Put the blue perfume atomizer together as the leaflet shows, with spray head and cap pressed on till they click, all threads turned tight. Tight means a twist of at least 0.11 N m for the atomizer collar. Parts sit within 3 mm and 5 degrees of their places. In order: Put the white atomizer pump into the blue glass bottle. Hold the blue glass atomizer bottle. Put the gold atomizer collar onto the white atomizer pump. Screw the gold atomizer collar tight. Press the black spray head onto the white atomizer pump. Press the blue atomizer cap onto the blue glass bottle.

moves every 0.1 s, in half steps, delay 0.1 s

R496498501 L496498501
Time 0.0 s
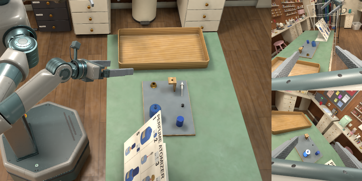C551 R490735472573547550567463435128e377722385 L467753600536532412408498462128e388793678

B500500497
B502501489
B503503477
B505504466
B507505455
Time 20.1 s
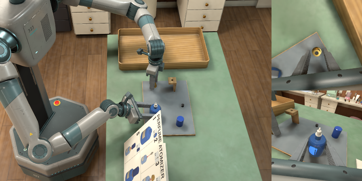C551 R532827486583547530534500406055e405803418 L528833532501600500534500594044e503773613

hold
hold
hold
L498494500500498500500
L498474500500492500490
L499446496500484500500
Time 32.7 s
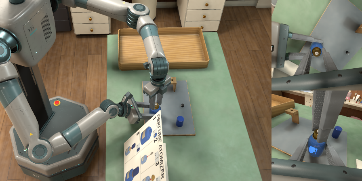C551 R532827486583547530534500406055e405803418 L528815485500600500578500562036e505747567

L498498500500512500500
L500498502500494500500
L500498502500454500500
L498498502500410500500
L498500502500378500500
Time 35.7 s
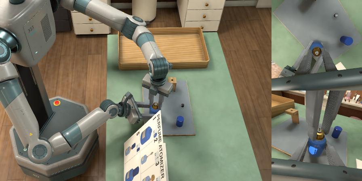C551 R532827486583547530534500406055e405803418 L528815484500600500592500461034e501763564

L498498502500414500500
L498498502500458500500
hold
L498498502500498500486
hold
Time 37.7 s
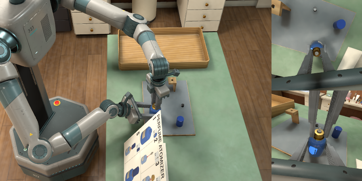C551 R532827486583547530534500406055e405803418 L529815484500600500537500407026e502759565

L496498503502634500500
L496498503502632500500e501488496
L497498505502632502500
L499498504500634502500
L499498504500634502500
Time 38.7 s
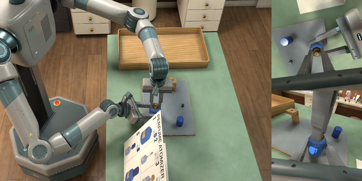C551 R532827486583547530534500406055e405803418 L528816484500600500401500513026e504752566

L499498504500634500500
L501498504500634500500
L501498504500634500500
L501498504502634500500
L501498504502634500500
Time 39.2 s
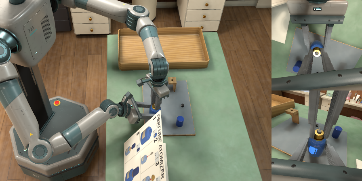C551 R532827486583547530534500406055e405803418 L528816484500600500461500592026e505749567

L501498504500632500500e499498494
L501498504500632500500
L500498502500634500500
L500498502500626500510
L500498502500588500508
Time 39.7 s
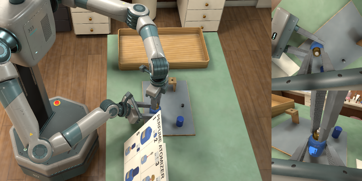C551 R532827486583547530534500406055e405803419 L528816485500600500560500580026e505747567

L498498502500536500500
L496498503500466498500
L496498503500412498500
L498498502500380500500
L498500500500370500500
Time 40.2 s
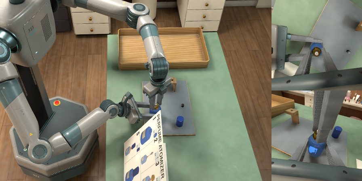C551 R532827486583547530534500406055e405803418 L528816485500600500570500571034e505747567

L498500500500368500500
L498498500500368500500e495516495
L498498502500368500500
L498498502500368500500
L498498502500368500500
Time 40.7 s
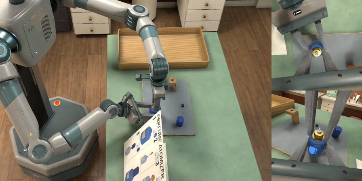C551 R532827486583547530534500406055e405803418 L528816485500600500477500597034e505749566

L498498502500368498500
L498498502500368498500
L498498502500368498500
L498498502500368500500
L498498502498368500500e496520491
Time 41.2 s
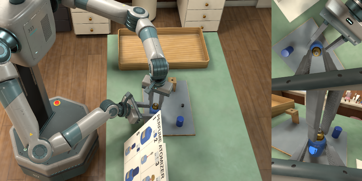C551 R532827486583547530534500406055e405803418 L528816485500600501405500530034e504751566

L500498500500368498500
L498500502500368498500
L498498502500368498500
L498498502500368500500
L498498502500368500500
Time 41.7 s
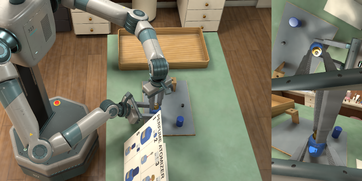C551 R532827486583547530534500406055e405803418 L528816485500600500425500434034e504755566

L498500502500368500500
L498498502500368498500e492522491
L498498502500368498500
L498498500500370498500
L498500500500370500500
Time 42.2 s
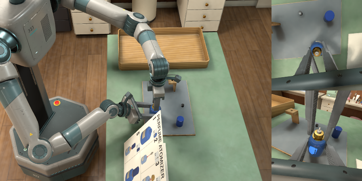C551 R532827486583547530534500406055e405803418 L528816485500600500518500402034e502759565

L498498500500368500500
L498498502500368500500
L498498502500368500500
L498498502500376500500
L498498502500414500500
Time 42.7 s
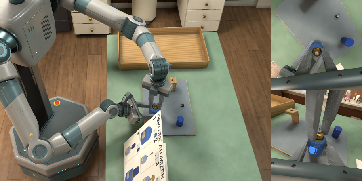C551 R532827486583547530534500406055e405803418 L528816485500600500594500465034e501763564

L498500502500456500500
hold
L498498502500498500486
hold
hold
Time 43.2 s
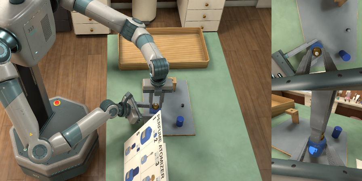C551 R532827486583547530534500406055e405803418 L528816485500600500600500503032e500765563

hold
hold
L498498502500500500491
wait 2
L498498502500548500500e499498496
L498498502500594500500
L498498502500626500500
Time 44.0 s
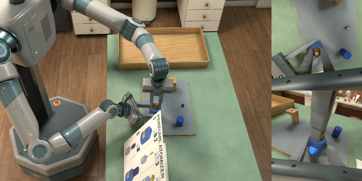C551 R532827486583547530534500406055e405803418 L528816485500600500599500487026e500765563

L498498502500630500500
L498498502500632500500
L498498502500634500500
L498498502500634500500
L498498502500634500500
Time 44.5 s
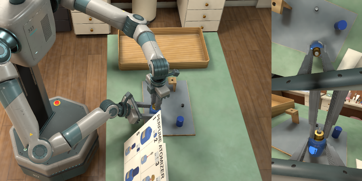C551 R532827486583547530534500406055e405803418 L528816484500600500541500409026e502760564

L498498502500634500500
L496498503500634500500
L497498505500632500500
L497498505500632500500
L499498504500634502500
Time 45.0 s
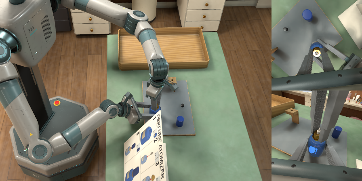C551 R532827486583547530534500406055e405803418 L528816484501600500442500418026e503756566

L499498504500634502500
L499498504502634502500e499492492
L499498504500632500500
L499498504500634500500
L499498504500634500500
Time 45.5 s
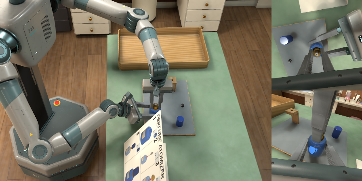C551 R532827486583547530534500406055e405803418 L528816484500600500400500509026e504753566

L499498504500634500500
L499498504502632500500
L499498504502632500500
L499498504502634500500
L501498504500634500500
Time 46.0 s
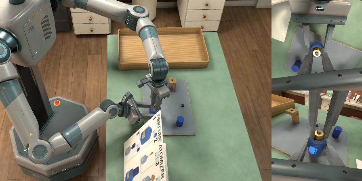C551 R532827486583547530534500406055e405803418 L528816484500600500457500590026e505750567

L501498504500634500500
L501498504502634500500
L500498502502634500500
L500498502502632500500
L500498502500626500510
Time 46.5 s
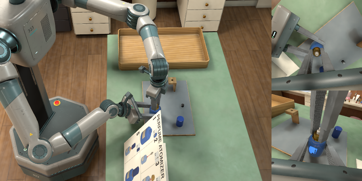C551 R532827486583547530534500406055e405803418 L528817484500600500557500582026e505747567

L498498502500588500508
L498498502
hold
L498498502500494500500
L498498502500454500500
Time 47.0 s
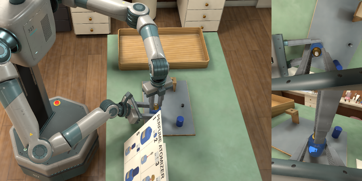C551 R532827486583547530534500406055e405803418 L528817485500600500589500546034e505746567

L498498502500410498500e497516494
L498498500500380498500
L498498500500372500500
L498498502500370500500
L498498502500368500500
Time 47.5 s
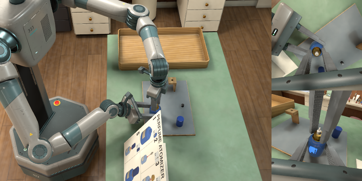C551 R532827486583547530534500406055e405803418 L528816484500600500534500594034e505748567

L498498502500368500500
L498498502500368500500
L498498502500368500500
L498500502500368498500
L498500502500368498500
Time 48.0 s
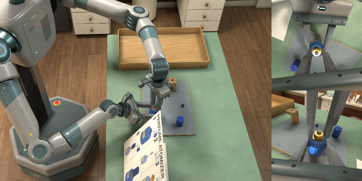C551 R532827486583547530534500406055e405803418 L528816485500600501437499578034e505750566

L498498502500368498500
L498498502500368500500
L498498502500368500500e494520491
L498498502500370498500
L498498500500370498500
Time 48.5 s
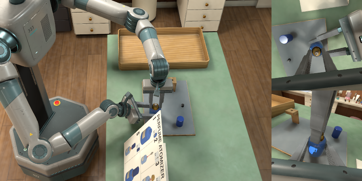C551 R532827486583547530534500406055e405803418 L528816485500600501401500486034e504752566

L498498502500368498500
L500498502500368498500
L500498502500368498500
L498498500500368500500
L498500502500368500500
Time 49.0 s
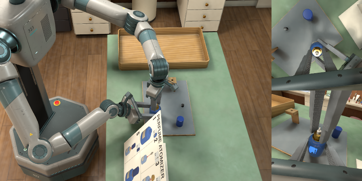C551 R532827486583547530534500406055e405803418 L528816485500600501451501413034e503756565

L498498502500368500500
L498498502500370498500e490526492
L498498500500376498500
L496500501500414498500
hold
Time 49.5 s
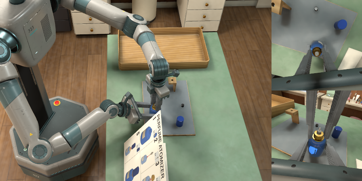C551 R532827486583547530534500406055e405803418 L528817484500600500556500417034e502761565

L498498502500488500500
L498498502500498500486
hold
hold
hold
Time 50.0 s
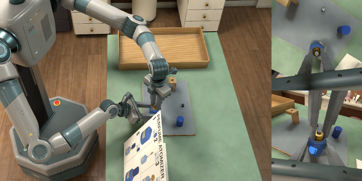C551 R532827486583547530534500406055e405803418 L528817484500600500564500423026e502762564

hold
L498498502500500500492
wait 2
L498498502500542500500
L498498502500582500500
L498498502500610500500
L498498502500616500500
L498498502500616500500
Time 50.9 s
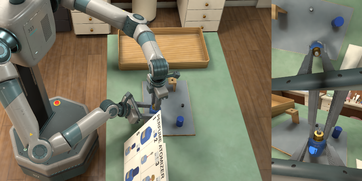C551 R532827486583547530534500406055e405803418 L528817484500600500530500405026e502760565

L498498502500616500500
L498498502500616500500
L498498502502618500500
L498498502502618500500
L499498504500618500500
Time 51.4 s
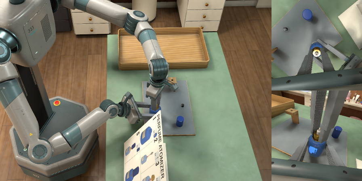C551 R532827485583547529533500406055e405803419 L528817484500600500443500418026e503756566

L498498502500618502490
L499498504500618500500
L498498502502620500500
L498498502500612500510
L498498500500578500508
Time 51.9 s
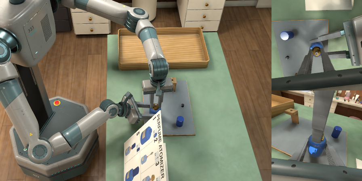C551 R532827485583547529533500406055e405803419 L528817485500600500400500495026e504752566

hold
L500498502500512500500
hold
L498498502
hold
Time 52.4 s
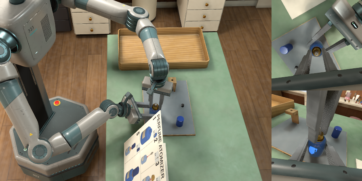C551 R532827485583547530534500406055e405803418 L528817485500600500404500529034e504751566

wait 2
L500474502498496498500
L502452502495490495500e504488511
L511434506488482492500
L521438512482476491500
L537458522478470490500
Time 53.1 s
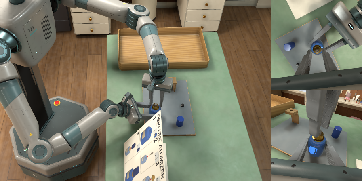C551 R532827485583547530534500406055e405803418 L529810485503600497403503524034e506749569

L547482526476468490500
L552500529476466490500
L554504531474466491500
L554502531474468491500
L554502531472468493500
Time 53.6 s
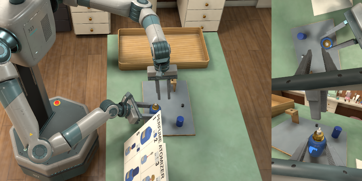C551 R532827485583547530534500406055e405803418 L539806490513597481401513498034e509751584

L552502531472468493500
L554502531471468495500
L552506529471470495500
L552514527469470496500
L547532522469470498500
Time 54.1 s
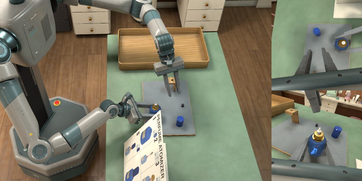C551 R532827485583547530534500406055e405803418 L552807496524591465405514470034e509758599

L542548519467470498500
L537562512467472500500
L532568510469476500500
L523558506476482500500
L515540505484488499500
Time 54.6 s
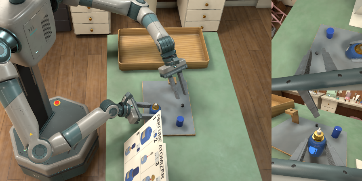C551 R532827485583547530534500406055e405803418 L562818500534580451415504448034e504771610

L509518502492492499500
L502506502
hold
hold
hold
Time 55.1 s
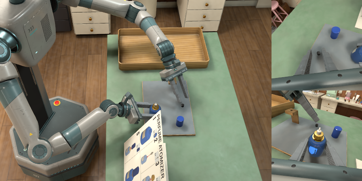C551 R532827485583547530534500406055e405803418 L564823500537577448418500443034e502776612

hold
L498498498
hold
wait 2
L501518494
L504536487498502500500
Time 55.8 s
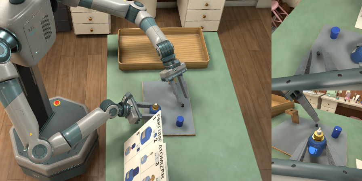C551 R532827485583547530534500406055e405803418 L564823500537577448418500443034e502776612

L505548483
L505540485
L500526490
hold
hold
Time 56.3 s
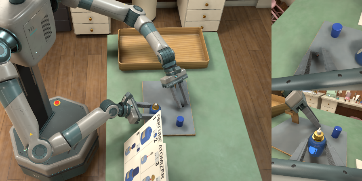C551 R532827485583547530534500406055e405803418 L565832497536577447418499443034e501780608

L498496500500500498466
hold
hold
hold
L498494502
L498474502
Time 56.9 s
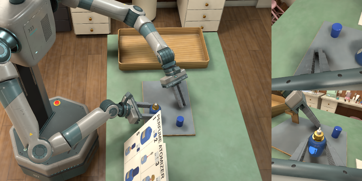C551 R532827485583547530534500406055e405803418 L565832497537576447418500443013e501780609

L496448501500502500500
L485418495
L467402488500504502500
L438406475500506502500
L412422465500508502500
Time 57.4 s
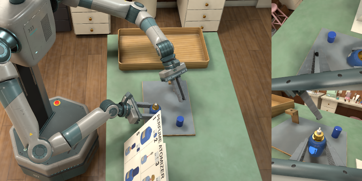C551 R532827485583547530534500406055e405803418 L562817496536576446417500445013e503775610

L395436458500508500500
L390444457500508500500
L390460457
L397476460500506500500
L417496469
